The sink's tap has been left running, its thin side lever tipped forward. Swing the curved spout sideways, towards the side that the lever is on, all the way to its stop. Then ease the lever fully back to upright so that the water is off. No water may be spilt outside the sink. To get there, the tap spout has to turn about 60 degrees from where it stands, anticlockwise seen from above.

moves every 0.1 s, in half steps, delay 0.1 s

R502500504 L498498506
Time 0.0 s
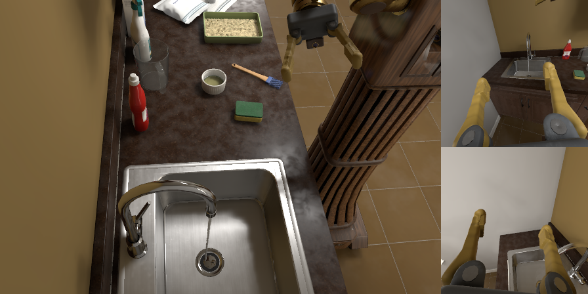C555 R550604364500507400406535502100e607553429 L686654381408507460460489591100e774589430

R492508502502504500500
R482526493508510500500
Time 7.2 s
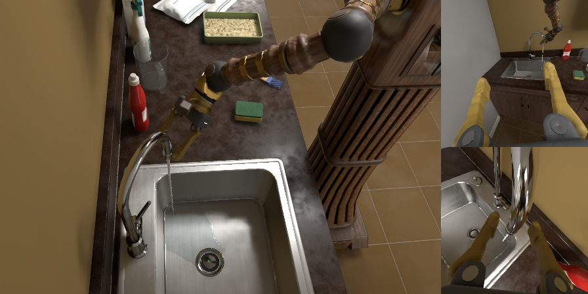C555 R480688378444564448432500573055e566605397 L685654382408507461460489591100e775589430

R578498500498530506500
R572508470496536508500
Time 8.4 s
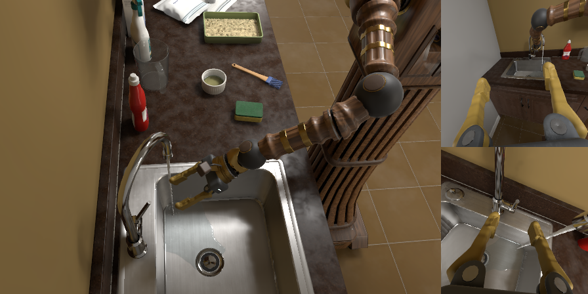C555 R486708357419555479474500597055e591633387 L686654381408507461460489591100e775588430

hold
hold
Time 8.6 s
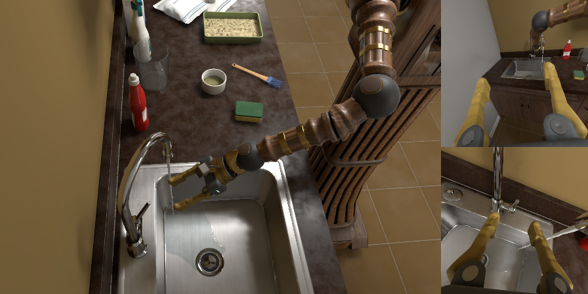C555 R486708357419554479475500597055e590635387 L686654382408507461460489591100e775588430

hold
hold
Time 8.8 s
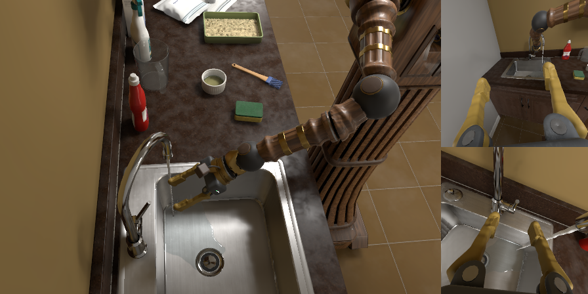C555 R485708357419554479475500597055e590635387 L686654381408507461460489591100e775588430

R496496506
R496496506
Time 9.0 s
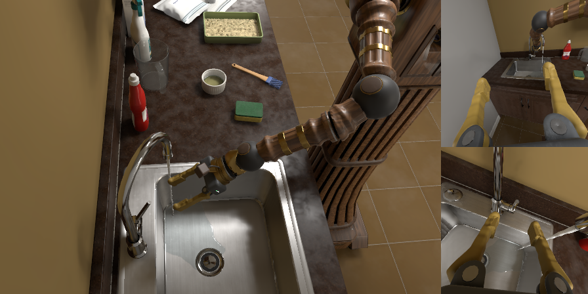C555 R485708357419554479474500597055e590635387 L686654381408507461460489591100e775589430

hold
hold
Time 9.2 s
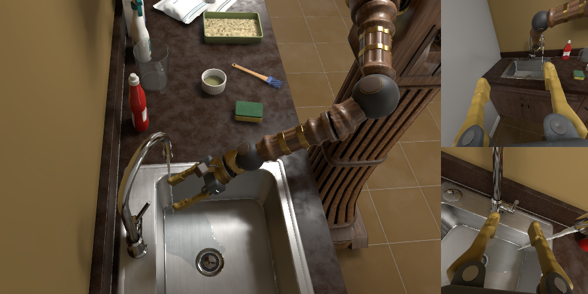C555 R485708357419554479474500597055e590635387 L686654381408507461460489591100e775589430

hold
hold
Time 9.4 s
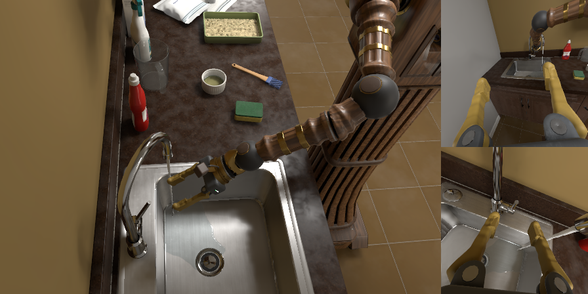C555 R485708357419554479474500597055e590635387 L686654382408507461460489591100e775589430

R490512501500500500460
R478528497500500500460
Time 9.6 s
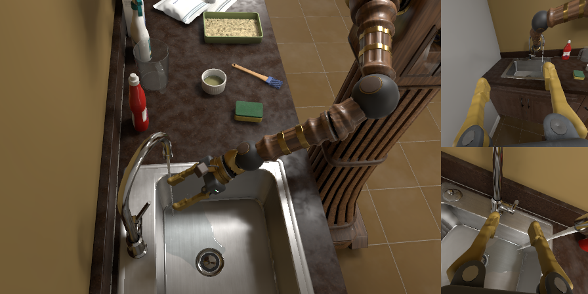C555 R485708357419554479474500597055e590635387 L686654382408507461460489591100e775589430

R466540492500500500460
R460540490500500500467
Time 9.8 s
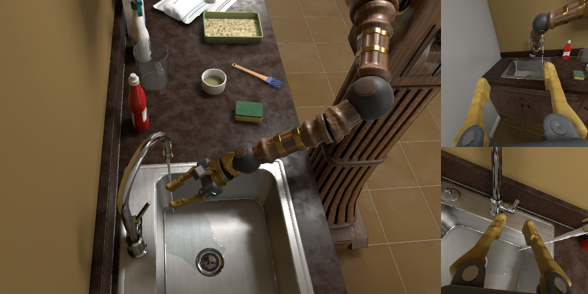C555 R483711356419554479475500597023e588638388 L686654382408507461460489591100e775589430

R456530494
R458518496
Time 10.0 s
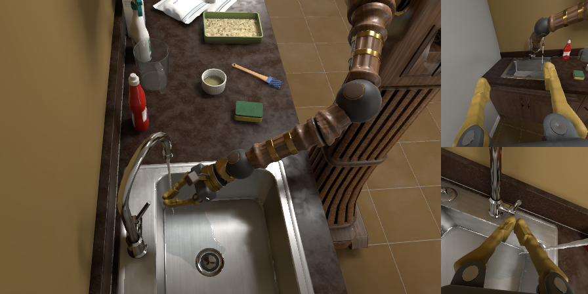C555 R479715355419554479475499597000e584642390 L686654381408507461460489591100e775588430

R462506498
R466500500
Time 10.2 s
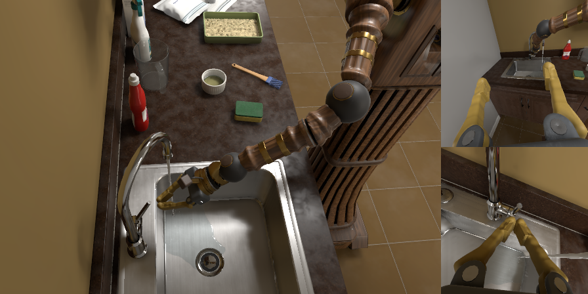C555 R475717354419554479475499597000e580645392 L686654382408507461460489591100e775588430

R472492501
R474486505
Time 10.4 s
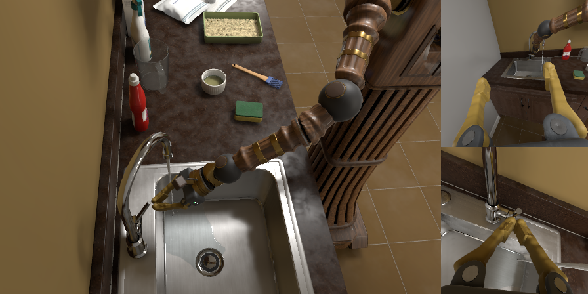C555 R472717353419554479475499597000e576646393 L686654382408507461460489591100e775588430

R476484505
R472484505
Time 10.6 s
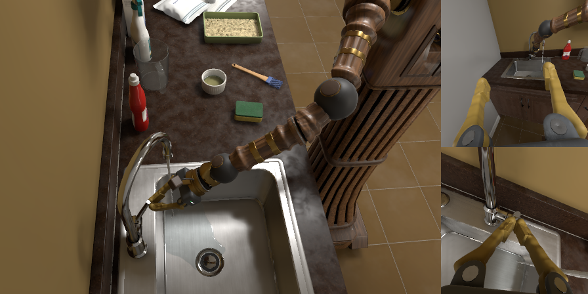C555 R470717353419554479475499597000e574646394 L686654381408507461460489591100e775588430

R472484505
R472486505
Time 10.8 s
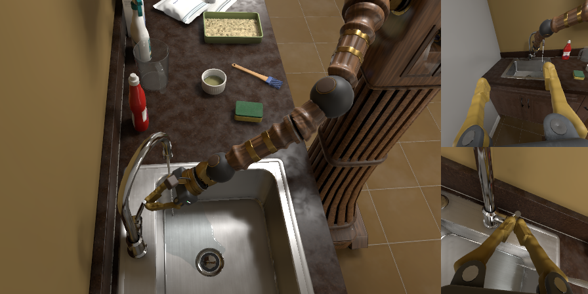C555 R468716353419554479474499597000e571645395 L686654381408507461460489591100e775588430

R472488505
R474490507
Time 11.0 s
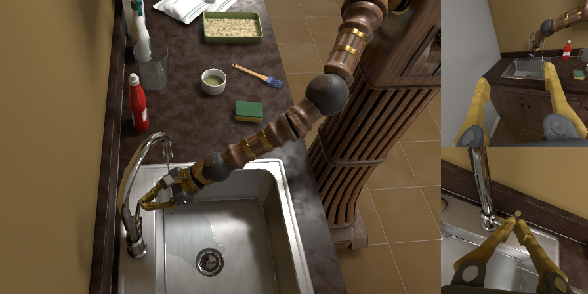C555 R466715353419555479475499597000e569645396 L686654382408507461460489591100e775589430

R476490507
R480492507
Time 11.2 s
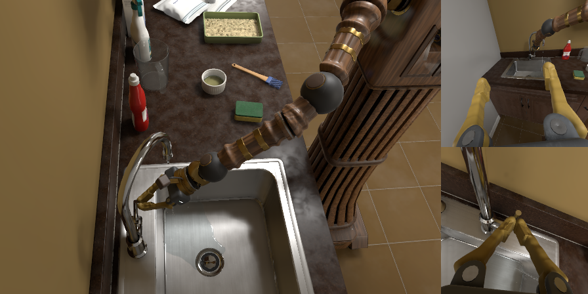C555 R464715352419554479475499597000e566645397 L686654382408507461460489591100e775589430

R482492509
R486494509
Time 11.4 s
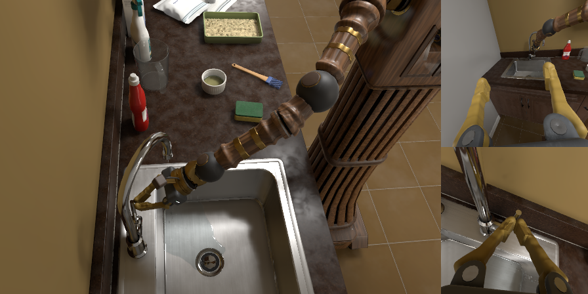C555 R462714352419554479475499597000e564645398 L686654382408507461460489591100e775589430

R488494509
hold
